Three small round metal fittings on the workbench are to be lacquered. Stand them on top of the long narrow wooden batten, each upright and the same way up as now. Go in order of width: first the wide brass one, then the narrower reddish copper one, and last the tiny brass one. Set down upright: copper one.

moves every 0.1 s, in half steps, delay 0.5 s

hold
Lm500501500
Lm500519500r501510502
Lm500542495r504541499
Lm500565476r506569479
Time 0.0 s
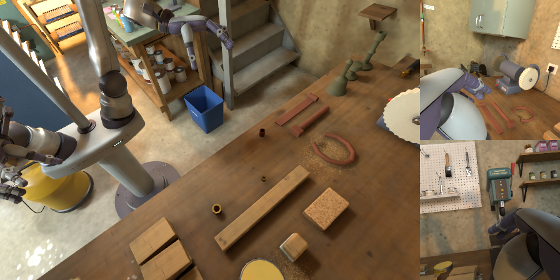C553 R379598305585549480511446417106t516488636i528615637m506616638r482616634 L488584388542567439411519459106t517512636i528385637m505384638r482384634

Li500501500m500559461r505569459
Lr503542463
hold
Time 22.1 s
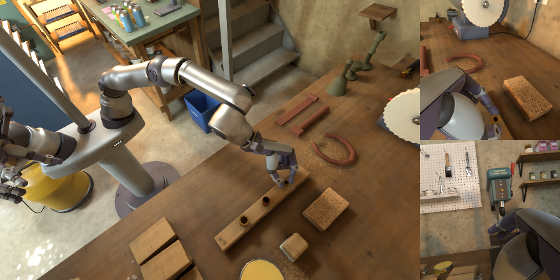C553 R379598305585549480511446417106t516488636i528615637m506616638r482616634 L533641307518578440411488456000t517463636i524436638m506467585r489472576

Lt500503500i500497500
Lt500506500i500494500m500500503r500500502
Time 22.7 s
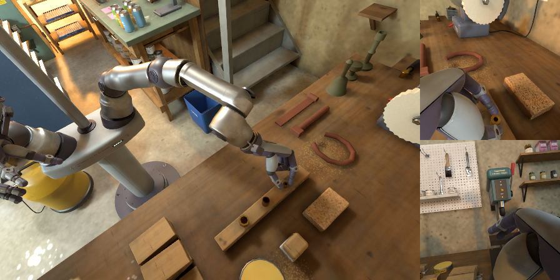C553 R379598305585549480511446417106t516488636i528615637m506616638r482616634 L533643308518579441411487456000t516465637i524434638m506467585r489472576

L496480508m500499504r500499503
L491460517r500499502
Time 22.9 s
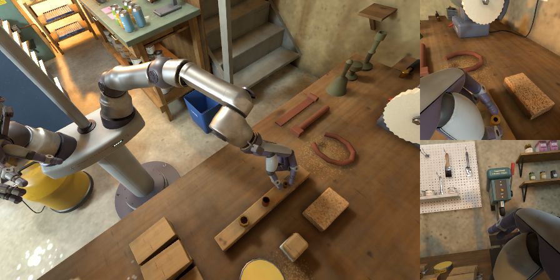C553 R379598305585549480511446417106t516488636i528615637m506616638r482616634 L533643308518579441411487456003t516468637i524430638m505467586r489472577

L482436529m500499502
L475422537
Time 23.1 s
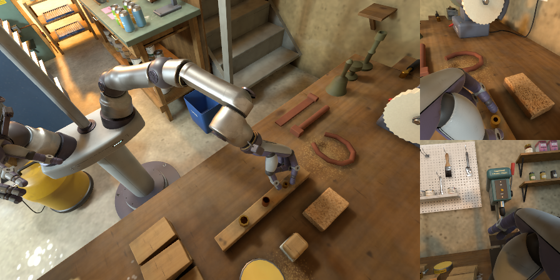C553 R379598305585549480511446417106t516488636i528615637m505616638r482616634 L533643308518579441411487456007t516471637i524428638m506466591r489471582

L468416543
L460420546
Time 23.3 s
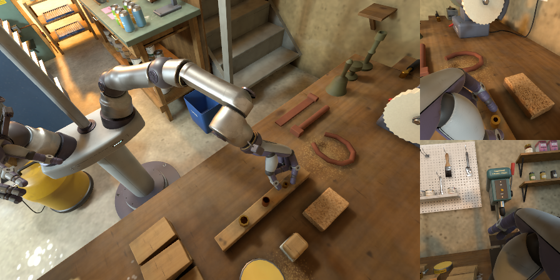C553 R379598305585549480511446417106t516488636i528615637m506616638r482616634 L532642308518579441411487456009t516471636i524427638m505464596r489470586

L460434543
L468458537
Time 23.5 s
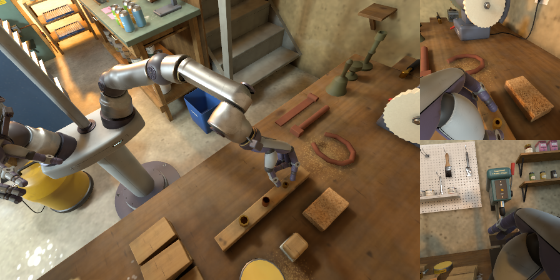C553 R379598305585549480511446417106t516488636i528615637m506616638r482616634 L532638309518579441411488456009t516471637i524427638m506464597r489470587

L482478522
L493492508
